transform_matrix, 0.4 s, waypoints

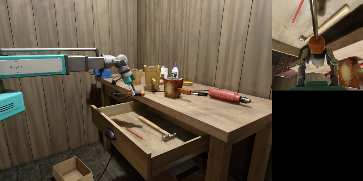R 446 -554 217, -2 -41 -91, 100 1 -2, 32. Camera -509 -779 488, 94 21 -25, 22 -98 0
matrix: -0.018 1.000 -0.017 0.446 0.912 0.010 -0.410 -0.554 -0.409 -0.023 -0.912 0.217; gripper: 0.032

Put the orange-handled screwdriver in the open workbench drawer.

matrix: -0.019 1.000 -0.016 0.446 0.912 0.011 -0.410 -0.554 -0.410 -0.023 -0.912 0.117; gripper: 0.000
